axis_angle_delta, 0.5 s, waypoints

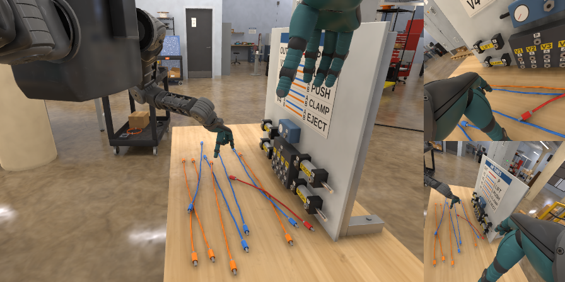R 512 -243 513, -17 7 -98, 39 92 0, 96, tips 15 -12 123, 21 106 124, 4 106 125, -13 107 122. L 298 346 121, 7 -5 -100, -43 -90 1, 72, tips 15 12 123, 15 -106 124, 6 -44 74, -10 -40 67. Base. Camera 478 -629 575, -22 90 -38, 97 24 0

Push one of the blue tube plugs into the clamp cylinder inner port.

right position: -0.1 -0.1 0.0; rotation: -0.40 -0.64 0.65 0.2; thumb: 0.0 0.0 0.0
left position: -0.6 0.4 -0.2; rotation: 0.28 -0.01 0.96 1.8; gripper: 7.2; thumb: 0.0 0.0 0.0; index: 0.0 0.0 0.0; middle: 0.0 0.1 0.0; ring: 0.0 0.0 0.0
base: 0.0 0.0 0.0
